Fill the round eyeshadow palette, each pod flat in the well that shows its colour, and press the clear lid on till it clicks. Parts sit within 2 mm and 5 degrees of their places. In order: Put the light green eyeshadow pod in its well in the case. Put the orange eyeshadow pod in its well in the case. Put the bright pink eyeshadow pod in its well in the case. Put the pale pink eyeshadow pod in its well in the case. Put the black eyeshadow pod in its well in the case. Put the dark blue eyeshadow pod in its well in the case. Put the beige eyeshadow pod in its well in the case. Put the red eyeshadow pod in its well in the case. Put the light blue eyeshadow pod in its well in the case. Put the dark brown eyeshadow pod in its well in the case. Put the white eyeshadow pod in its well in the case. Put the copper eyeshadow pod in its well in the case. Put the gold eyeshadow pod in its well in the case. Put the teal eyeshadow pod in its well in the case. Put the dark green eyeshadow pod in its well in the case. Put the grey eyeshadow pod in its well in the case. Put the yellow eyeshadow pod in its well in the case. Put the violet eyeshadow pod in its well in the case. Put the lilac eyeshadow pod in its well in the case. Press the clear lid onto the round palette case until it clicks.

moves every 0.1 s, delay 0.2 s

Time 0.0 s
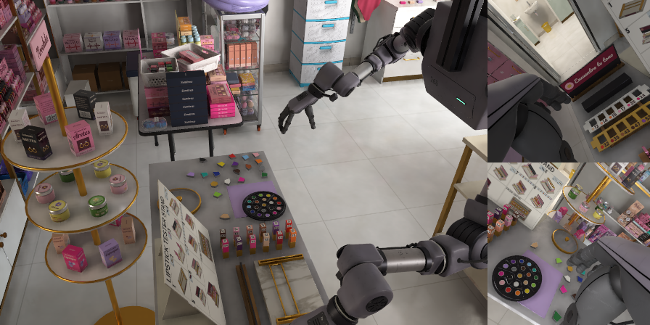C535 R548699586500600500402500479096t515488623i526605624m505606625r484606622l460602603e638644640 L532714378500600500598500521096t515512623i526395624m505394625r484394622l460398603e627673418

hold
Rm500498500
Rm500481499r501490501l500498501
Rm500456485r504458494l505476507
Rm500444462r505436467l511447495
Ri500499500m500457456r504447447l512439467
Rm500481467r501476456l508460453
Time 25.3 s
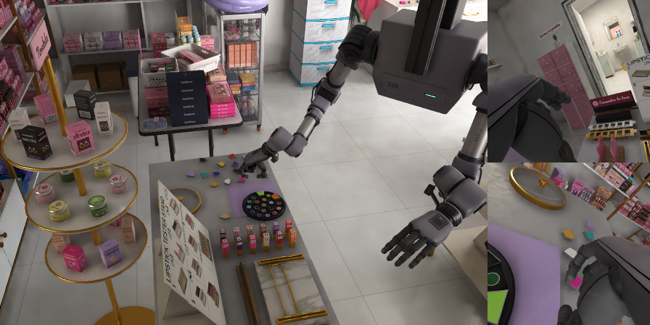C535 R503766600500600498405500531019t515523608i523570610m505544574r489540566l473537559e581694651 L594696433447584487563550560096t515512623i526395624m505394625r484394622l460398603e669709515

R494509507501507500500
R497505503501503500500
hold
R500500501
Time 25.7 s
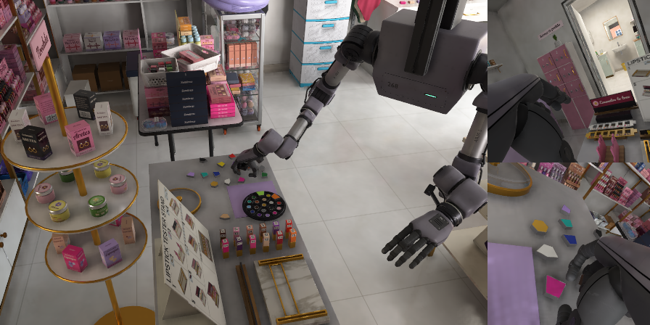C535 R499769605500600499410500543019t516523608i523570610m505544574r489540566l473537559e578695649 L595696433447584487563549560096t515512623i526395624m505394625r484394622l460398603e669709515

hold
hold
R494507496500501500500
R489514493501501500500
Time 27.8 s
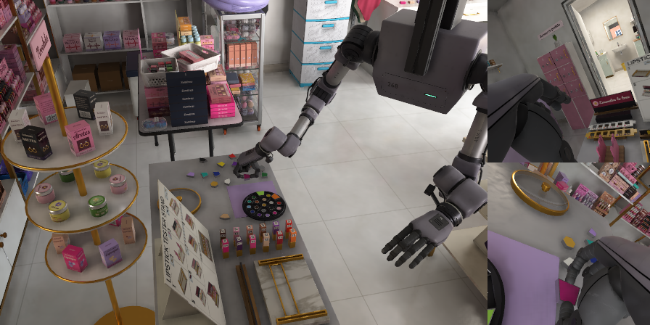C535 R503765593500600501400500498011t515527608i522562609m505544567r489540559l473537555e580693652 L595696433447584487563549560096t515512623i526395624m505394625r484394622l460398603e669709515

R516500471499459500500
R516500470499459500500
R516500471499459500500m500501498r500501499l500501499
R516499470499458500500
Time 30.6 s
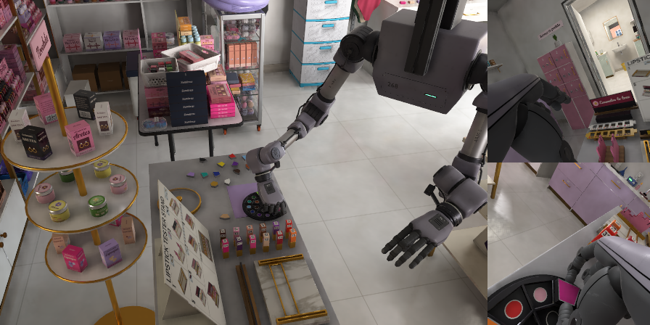C535 R527771550501600499548499412016t515524608i523566610m505545562r488543556l472540551e569704624 L594696433447584487563549560096t515512623i526395624m505394625r484394622l460398603e669709515

R500490501499501500500t501500500i500503500m500498507r500497506
R500482504500503500500m500499507r500498506l500499505
R498481516500512500500m500500506r500499505l500499504
R497486524500519500500r500500504l500499504
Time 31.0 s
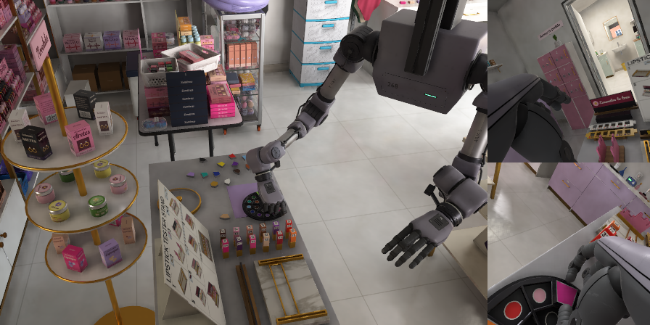C535 R527769550501600499547499412017t515524608i523569610m505543568r489540561l473539555e568703627 L595696433447584487563549560096t515512623i526395624m505394625r484394622l460398603e669709515

R498492524500518500500m500501503
R499497515500512500500
R499499505499506500500l500500501
hold
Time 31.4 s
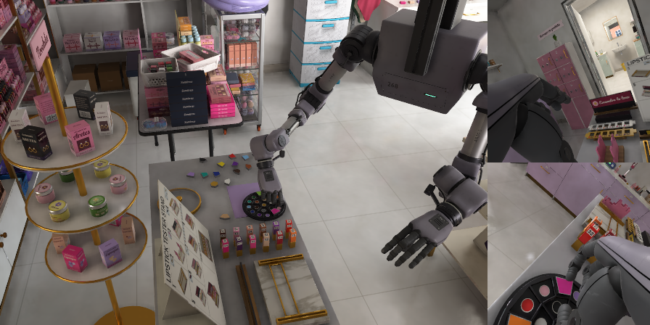C535 R526763559500600499524499403018t516523608i523569610m505544574r489540566l473538559e568696642 L595696433447584487563549560096t515512623i526395624m505394625r484394622l460398603e669709515

R500500501
hold
B499499500
B494493500
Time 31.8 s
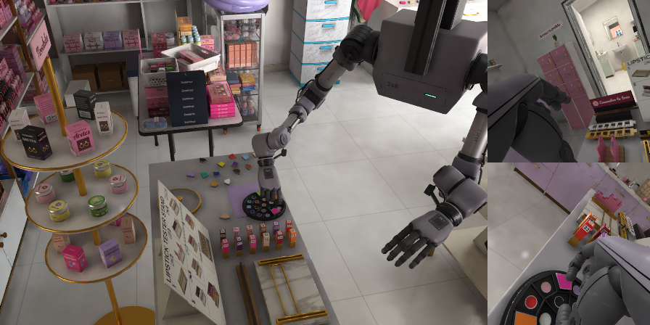C535 R526763559500600499522499403018t516523608i523569610m505544574r489540566l473538560e568696643 L594696433447584487563549560096t515512623i526395624m505394625r484394622l460398603e669709515

B486483500
B476472500
B468463500
B463457499
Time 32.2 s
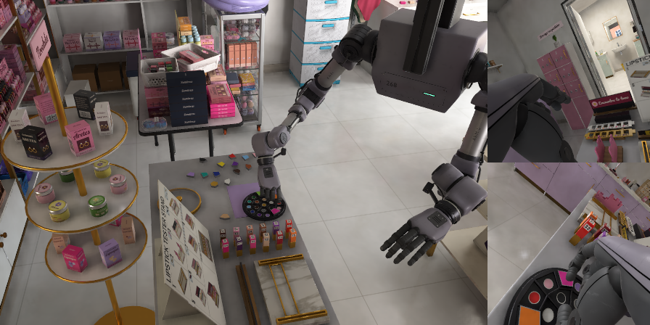C535 R525763565500600499523499403018t516523608i523569610m505544574r489540566l473538560e566696651 L593696439447584487563550560096t515512623i526395624m505394625r484394622l460398603e667709523

B464457499
B468461500
B475470500
B483480500
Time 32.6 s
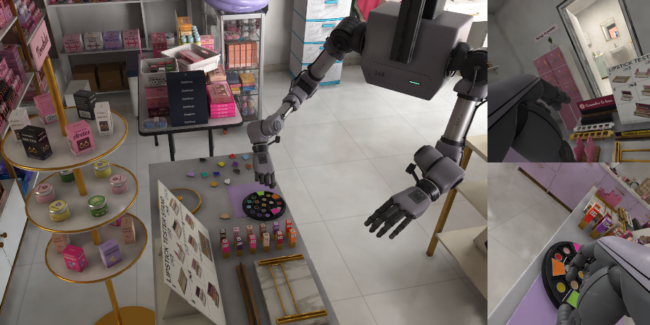C535 R520763589500600499522499403018t516523608i523569610m505544574r489540566l473538560e561696675 L588697463447584487563549560096t515512623i526395624m505394625r484394622l460398603e662709546

hold
hold
hold
hold
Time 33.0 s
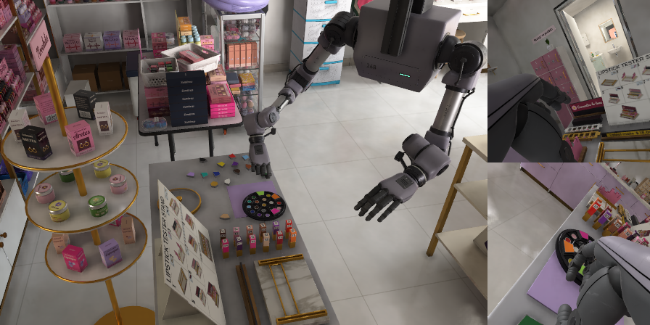C535 R518763598500600499522499403018t516523608i523569610m505544574r489540566l473538560e560695681 L586696472447584487563549560096t515512623i526395624m505394625r484394622l460398603e661709553

hold
hold
R500500502500502500500
R498500514500511500500
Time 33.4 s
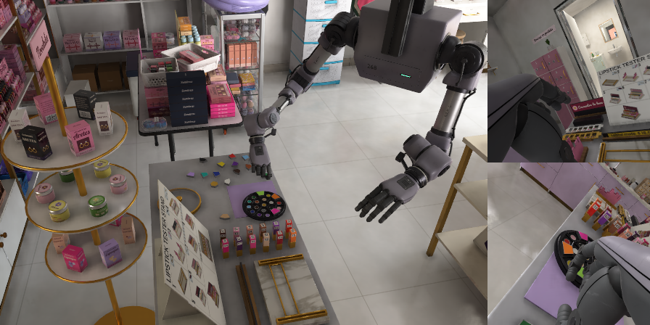C535 R518763597500600499522499403018t516523608i523569610m505544574r489540566l473538560e560696681 L586696471447584487563549560096t515512623i526395624m505394625r484394622l460398603e661709552

R497501528500521500500
R496501543501532500500
R495501550501539500500
R495500548500538500500
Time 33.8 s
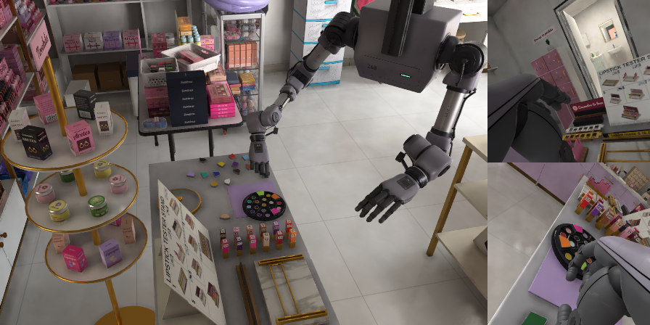C535 R517764605500600499500499400018t516523608i523570610m505544574r489540566l473538560e562687693 L586696471447584487563549560096t515512623i526395624m505394625r484394622l460398603e661709552

R496500545499536500500
R496500544500535500500
R497501543500533501500
R497501541500533501500
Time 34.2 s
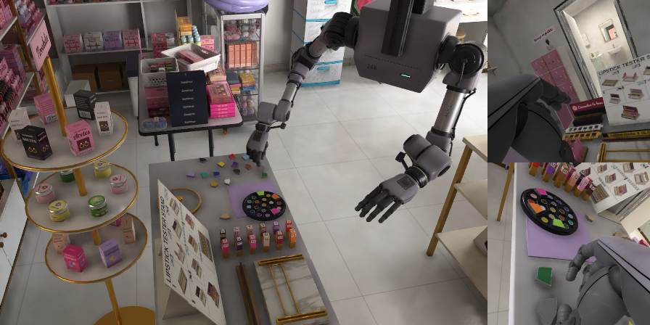C535 R515763626501600499448500415018t516523608i523570610m505544574r489540566l473538560e568676706 L586696471447584487563549560096t515512623i526395624m505394625r484394622l460398603e661709552

R497503542500534501500
R496506546501537501500
R497510539501530501500
R498513523500519500500
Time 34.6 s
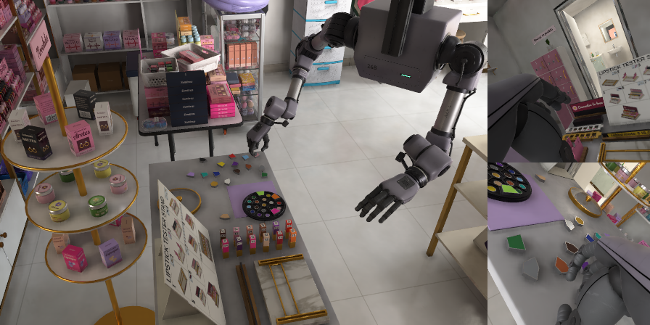C535 R513764644500600500414500450018t516523608i523570610m505544574r489540566l473538560e572668712 L586696471447584487563549560096t515512623i526395624m505394625r484394622l460398603e661709552

R499511511500510500500
R499506504
hold
hold
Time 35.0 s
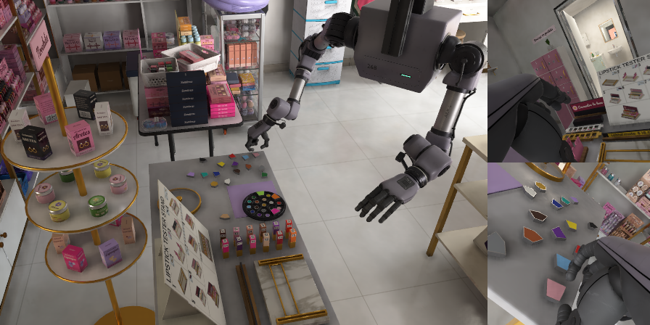C535 R513768653500600499404500473018t516523608i523570610m505544574r489540566l473538560e575671711 L586696471447584487563549560096t515512623i526395624m505394625r484394622l460398603e661709552

R500500501500501500500
hold
hold
R498506493
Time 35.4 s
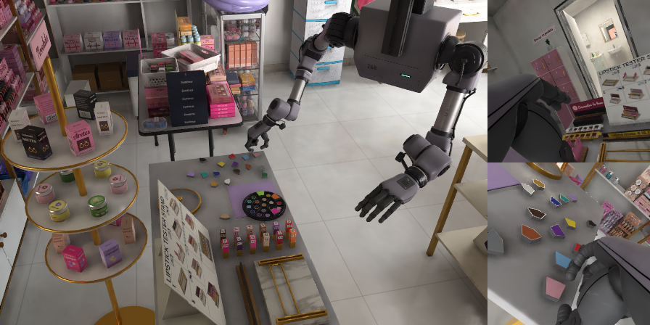C535 R512769653500600500404500474018t516523608i523570610m505544574r489540566l473538560e575671711 L586696471447584487563549560096t515512623i526395624m505394625r484394622l460398603e661709552

R497512487501499501500
R501512490
R505508499
R506505504
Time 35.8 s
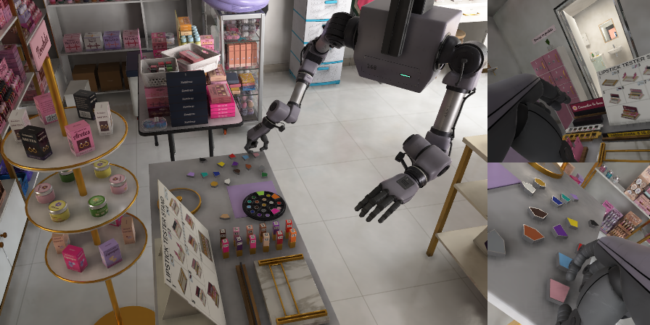C535 R512772649500600500404500473018t516523608i523570610m505544574r489540566l473538560e579678707 L586696471447584487563550560096t515512623i526395624m505394625r484394622l460398603e661709552

R506504503t500501500i500498500
R504503501t500505500i500495500
R501502501
Ri500495500
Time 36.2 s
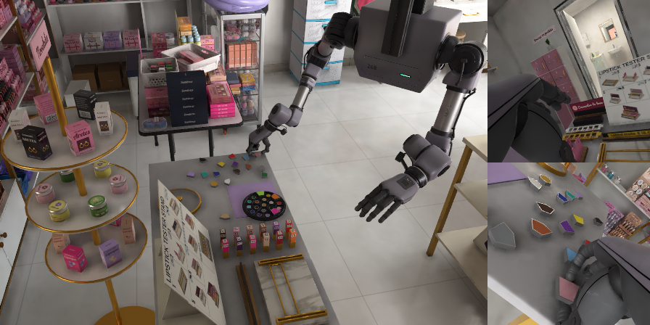C535 R514774651499600501404500473017t516524608i523569610m505544574r489540566l473538560e582678707 L586696471447584487563549560096t515512623i526395624m505394625r484394622l460398603e661709552

Ri500495500
Rt500498499i500498499
Rt500501499i500497498m500500498r500500498l500500498
R500499500t501504498i500496497m500500497r500500497
R500489499m500500497l500500497
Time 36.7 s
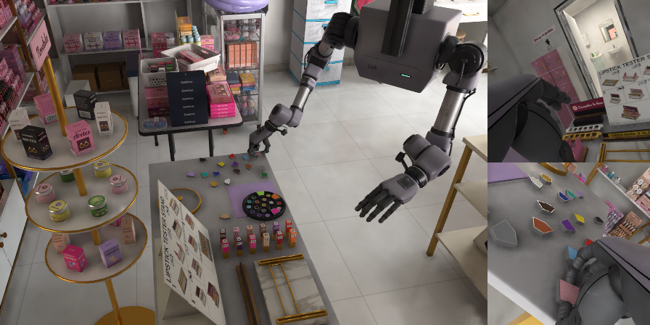C535 R514774651499600500404500473013t516526608i522563610m505544574r489540566l473538560e582678706 L586696471447584487563549560096t515512623i526395624m505394625r484394622l460398603e661709552

R501479495500497500500t501506498i500495498m500500497r500500497
R503476481500486500500t500506499m500500497r500500497l500500498
R505481466500475500500m500500497l500500498
R507489456500469500500m500500497r500500497l500500498
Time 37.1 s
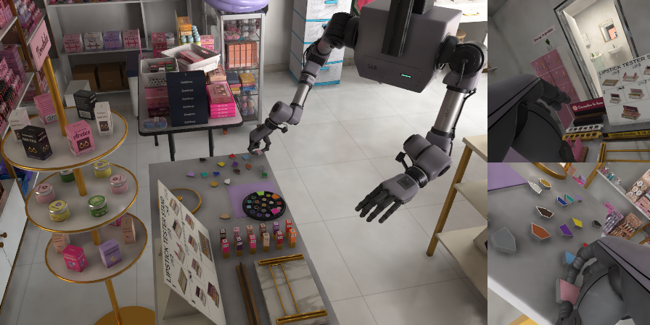C535 R515769649499600501405500469011t516527608i522563609m505544570r489540562l473538557e578673710 L586696471447584487563549560096t515512623i526395624m505394625r484394622l460398603e661709552

R507495452500467499500i499494498m500500497l500500498
R508498451500466499500
R508499452500465500500m500500497r500501498l500501498
R508500450500464500500
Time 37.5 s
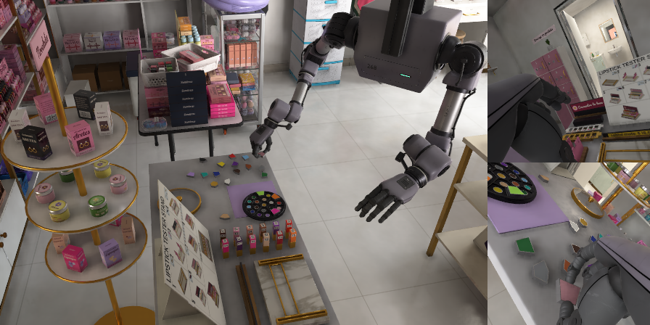C535 R518765631500600501428500431011t515528608i522563609m505544566r489540559l473538554e577680705 L586696471447584487563549560096t515512623i526395624m505394625r484394622l460398603e661709552

R509500448500463499500
R510499444500460499500m500501498r500501499l500501498
R510499443500459499500
R510500443500460499500
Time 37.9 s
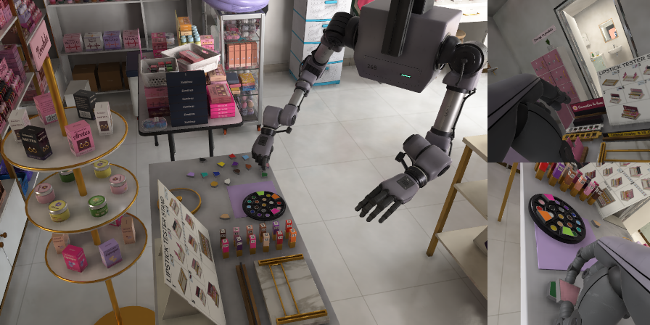C535 R522765609499600501474500404011t515528608i522563610m505544564r488541557l473539553e573693691 L586696471447584487563549560096t515512623i526395624m505394625r484394622l460398603e661709552

R510500444500460499500t502505498r500501499l500501499
R510499444500459499500
R510499445501460499500
R510500445501461499500
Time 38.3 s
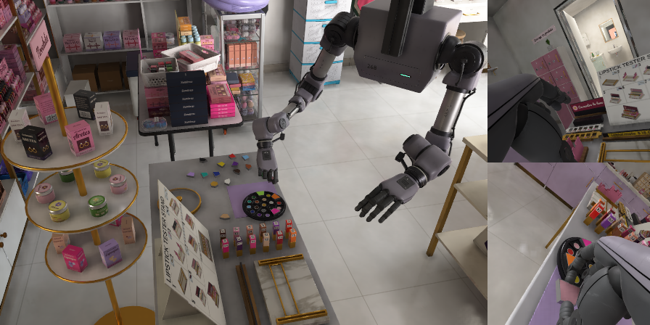C535 R526765585499600500532500405011t515528608i522563610m505545563r488542556l472540551e569707662 L586696471447584486563550560096t515512623i526395624m505394625r484394622l460398603e661709552

R510502447501462499500
R509504456501468500500
R507506471501478500500
R504507485501489500500
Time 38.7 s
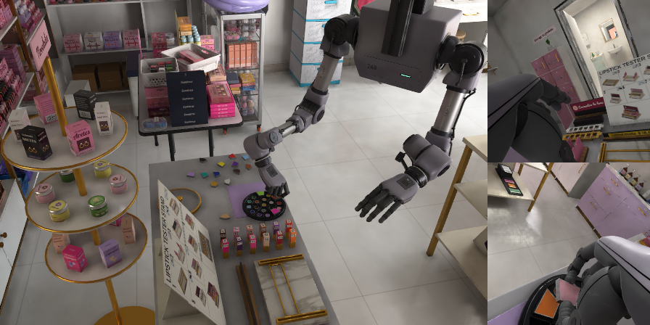C535 R531765560500600499581500441011t516528608i522563609m505545563r488543556l472540550e567708626 L586696471447584486563550560096t515512623i526395624m505394625r484394622l460398603e661709552

R501505495500495500500
R501502498500498500500
R500501499
hold
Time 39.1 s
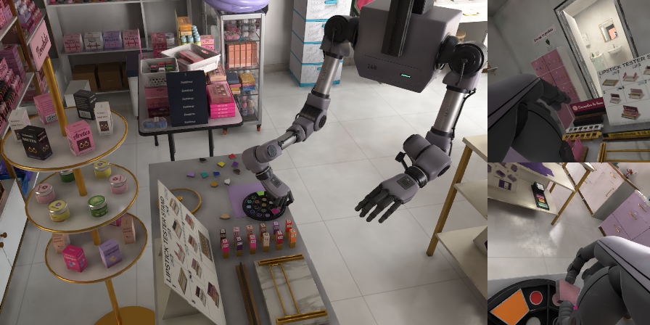C535 R532767556500600499587500451011t516528608i522563609m505545563r488543556l472540550e566707619 L586696471447584487563550560096t515512623i526395624m505394625r484394622l460398603e661709552

hold
hold
R500507501
R500513501499501499500t501504499i500496498
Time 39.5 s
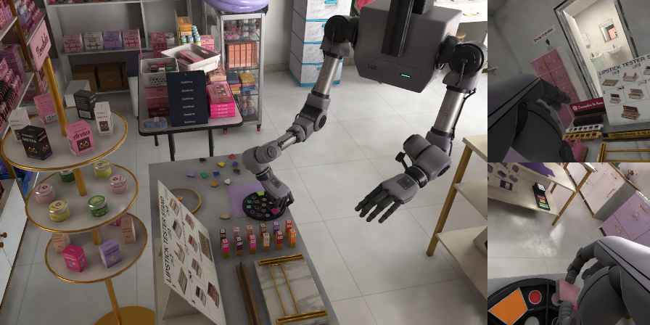C535 R532768556500600500587500451011t516528608i522563609m505545563r488543556l472540550e566707619 L586696471447584487563549560096t515512623i526395624m505394625r484394622l460398603e661709552

R500510501t500501500i500498500
R500504501t500499500i500501500
hold
Rt500499500
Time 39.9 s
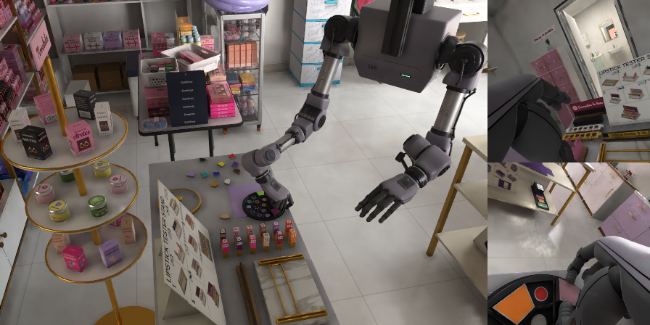C535 R532771556501600499587499450012t516527608i522563610m505545563r488543556l472540550e565706619 L586696471447584487563549560096t515512623i526395624m505394625r484394622l460398603e661709552

Rt500499500i500501500
Rt500497500i500502500
Ri500503500
Rt500499500m500500501r500500501l500500501
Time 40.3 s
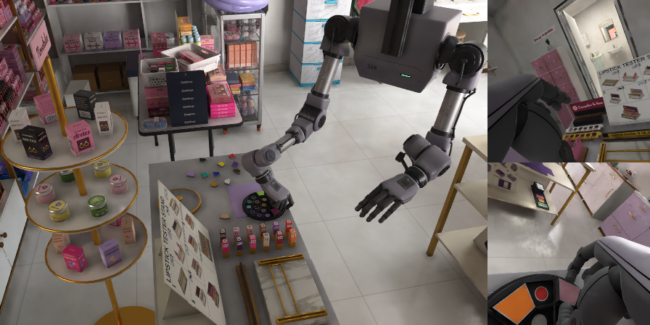C535 R532771556501600499587499450015t515525608i523565610m505545563r488543556l472540550e565706619 L586696471447584487563549560096t515512623i526395624m505394625r484394622l460398603e661709552

Rt500501500m500499505r500499505l500499504
R499498500t500499500i500503500m500499506r500497506l501497505
R497490502500502500500t500499500m500500506r500497507l501498506
R493481507500504500500m500500506r500499505l500499505
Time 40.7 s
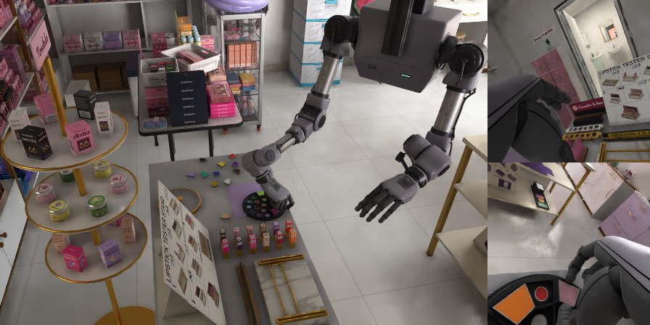C535 R532771556501600499587499450017t515524608i523568610m505544567r488541560l473539554e565706619 L586696471447584487563549560096t515512623i526395624m505394625r484394622l460398603e661709552

R482483520500511500500m500500505r500500504l500500504
R470490532500518500500m500499504
R461496541500522499500
R458498543500524499500r500500501
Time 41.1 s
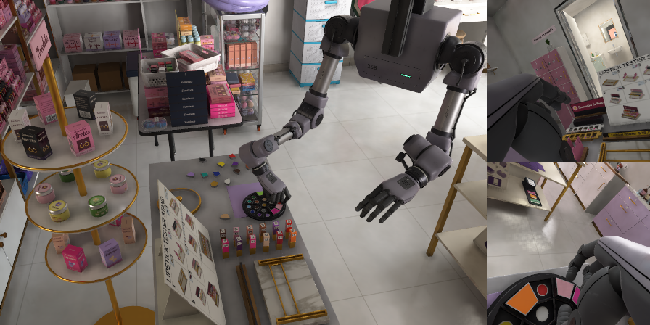C535 R525765564500600499578499437019t515523608i523570610m505544573r489540565l473538559e561707631 L586696471447584487563549560096t515512623i526395624m505394625r484394622l460398603e661709552

R458500543500525500500
R458501544500525500500
R458500544500525500500
R458500543500524500500
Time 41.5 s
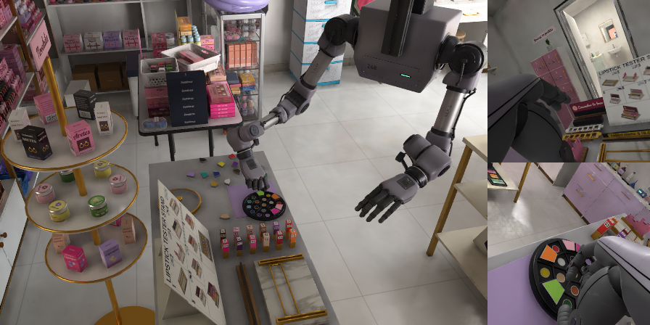C535 R506764582501600499550499413019t515523608i523570610m505543574r489540566l473538559e550702654 L586696471447584487563549560096t515512623i526395624m505394625r484394622l460398603e661709552

R458501544500524500500
R457500545500525500500
R457500546500526500500
R458500545500525501500
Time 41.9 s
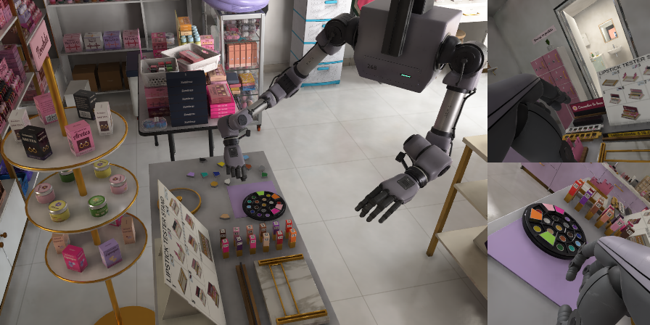C535 R488764601501600500516499401019t515523608i523570610m505543574r489540566l473538559e542691671 L586696471447584487563549560096t515512623i526395624m505394625r484394622l460398603e661709552

R459501544500524501500
R459501543500524501500
R458500544501525500500
R460501543501524500500
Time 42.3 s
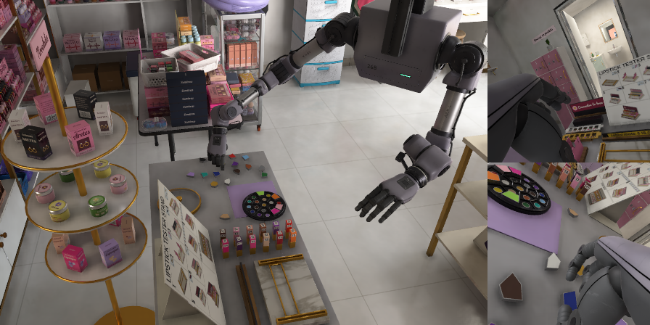C535 R470764620501600499479499402019t515523608i523570610m505543574r489540566l473538559e536682680 L586696471447584487563549560096t515512623i526395624m505394625r484394622l460398603e661709552

R461503542500524501500
R465505538500522501500
R475509526501515501500
R486511514501508501500
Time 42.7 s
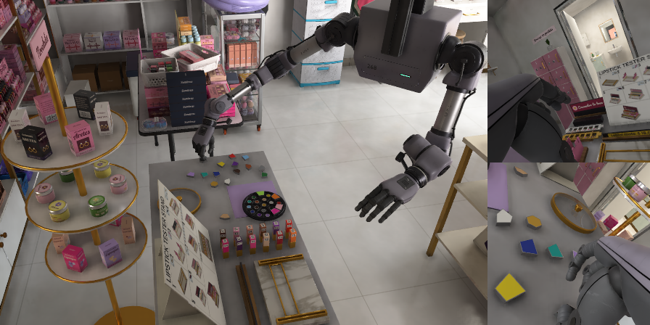C535 R452766639501600499444500417019t515523608i523570610m505543574r489540566l473538559e532678679 L586696471447584487563549560096t515512623i526395624m505394625r484394622l460398603e661709552

R495509505501503500500
R499505502501501500500
hold
R500501500500500500500
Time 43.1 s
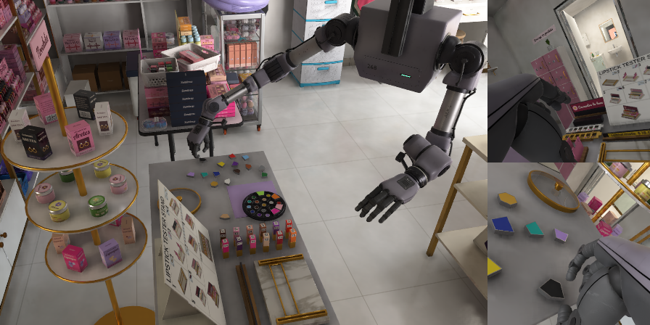C535 R449768642500600500440500420019t515523608i523570610m505543574r489540566l473538559e531680675 L586696471447584487563550560096t515512623i526395624m505394625r484394622l460398603e661709552

R500501500
hold
hold
hold
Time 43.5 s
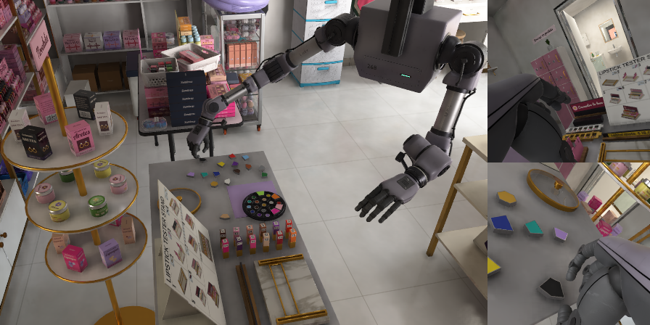C535 R449769642500600500440500420019t515523608i523570610m505543574r489540566l473538559e531680674 L586696471447584487563549560096t515512623i526395624m505394625r484394622l460398603e661709552

R500500499
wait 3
R503506493
R505511488
R505514490500501501500
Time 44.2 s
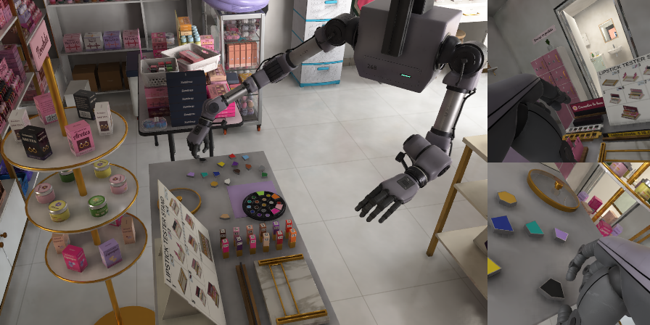C535 R449769641500600500440500420019t515523608i523570610m505543574r489540566l473538559e531681674 L586696471447584487563549560096t515512623i526395624m505394625r484394622l460398603e661709552

R501512496t500502500i500498500
R500508500500500500500t500505500i499495500
R500503499
Ri499495500
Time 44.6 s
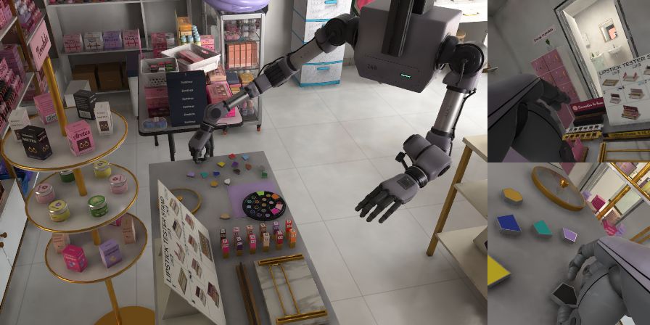C535 R451774638500600500440500420017t515524608i523569610m505543574r489540566l473538559e532684669 L586696471447584487563549560096t515512623i526395624m505394625r484394622l460398603e661709552

Ri499495500
Rt500497500i500499499
Rt501500499i500497498m500500499r500500498l500500499
R500499501t501504498i500496497m500500497r500500497l500500497
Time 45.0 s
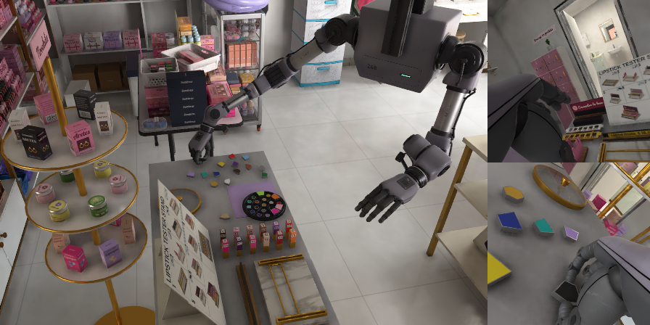C535 R451775638500600500440500420012t515527609i522564610m505543574r489540566l473538559e532684669 L586696471447584487563549560096t515512623i526395624m505394625r484394622l460398603e661709552

R500489500500501500500
R502479499500503500500t500506498i499495498m500500497r500500497
R512477494500509499500m500500497r500500497l500500498
R522479487499515498500m500500497l500500498
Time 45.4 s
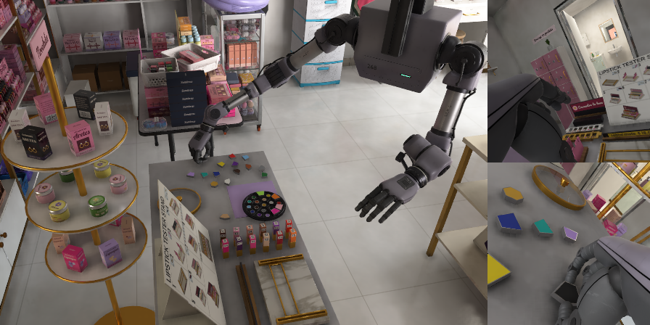C535 R451771638500600500439500421011t516527608i522563609m505543571r489540563l473538557e533683674 L586696471447584487563550560096t515512623i526395624m505394625r484394622l460398603e661709552

R529486481499520498500t501505499i500494498m500500497r500500497l500500498
R532493478499523498500m500500497l500501498
R532498478498524498500m500500497r500501497l500501498
R526500482498520498500
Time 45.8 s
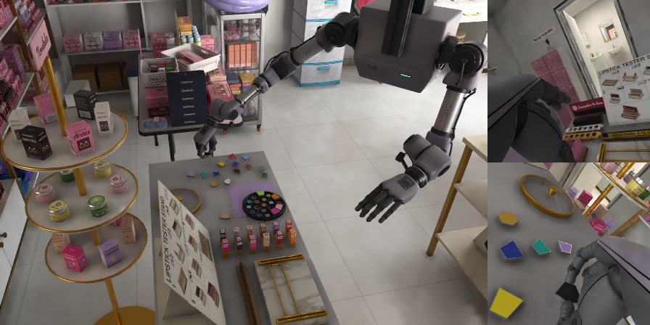C535 R460764632502600500422502437010t515528608i522563609m505543568r489540560l473538554e543683686 L586696471447584487563549560096t515512623i526395624m505394625r484394622l460398603e661709552

R517500488499514499500m500500497r500501498l500501498
R508500494
R503500498500502500500
Rm500502499r500501499l500501499
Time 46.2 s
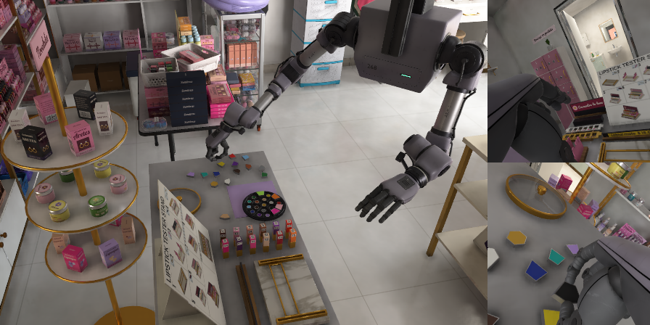C535 R470763625504600497409502459010t515527608i522562609m505543564r488541557l472539552e551688686 L586696471447584487563549560096t515512623i526395624m505394625r484394622l460398603e661709552

hold
B501501500
B507508500
R500500500 B516518500
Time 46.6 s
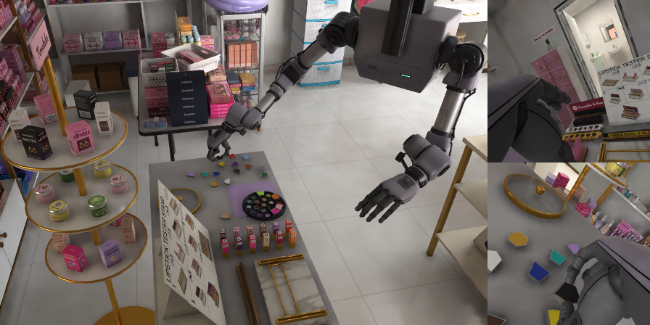C535 R470763625504600497409502460011t515527608i522562609m505545563r488542556l472540551e551688686 L586696471447584487563549560096t515512623i526395624m505394625r484394622l460398603e661709552

B526530500
B533538500
B537543500
B537542500
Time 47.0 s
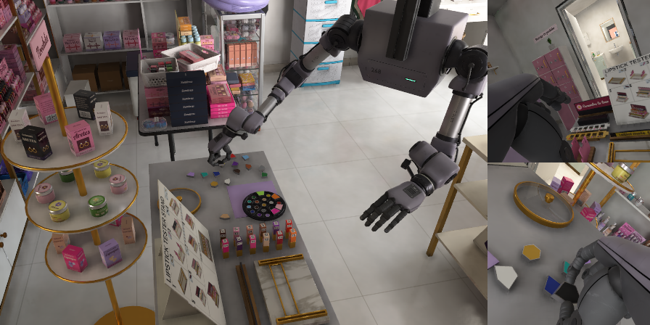C535 R474763608504600497409502460011t515527608i522562609m505545563r488542556l472540551e554688671 L590696453447584487563550560096t515512623i526395624m505394625r484394622l460398603e664709538

B532537500
B525529500
B516518500
hold
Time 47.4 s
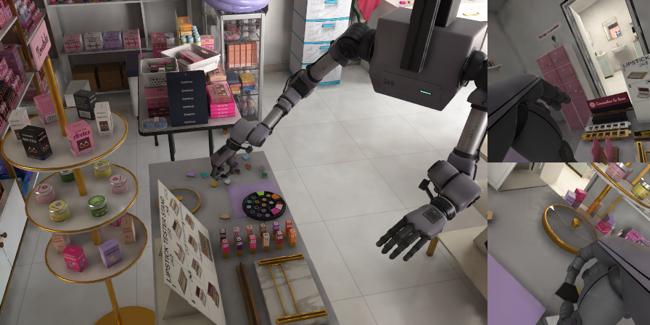C535 R477763589504600497409502460011t515527608i522562609m505545563r488542556l472540551e558688650 L593696435447584487563550560096t515512623i526395624m505394625r484394622l460398603e668709517

hold
hold
hold
hold
